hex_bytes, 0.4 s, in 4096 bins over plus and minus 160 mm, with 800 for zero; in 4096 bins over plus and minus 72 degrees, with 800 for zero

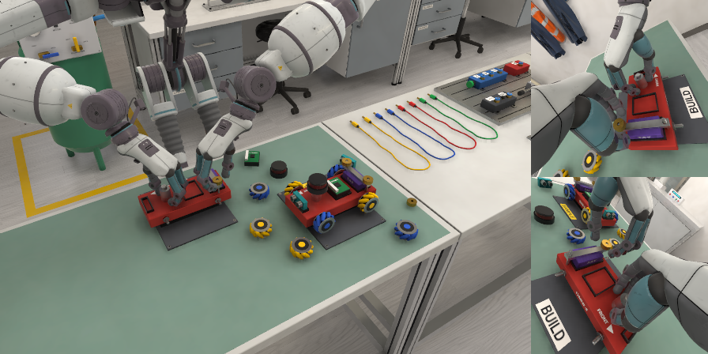R -256 705 782, 0 100 1, 86 0 -51, 28, tips 22 35 152, 33 83 154, 9 84 154. L -127 675 808, -4 100 -3, 62 4 78, 35, tips 21 -30 153, 33 -86 155, 9 -86 154. Base. Camera 780, -1 64 77, 100 1 0

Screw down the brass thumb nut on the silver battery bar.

800800800800800800B978008008008008008008008008007FC7F58038017DC569B34800800800800800800800800800800800800
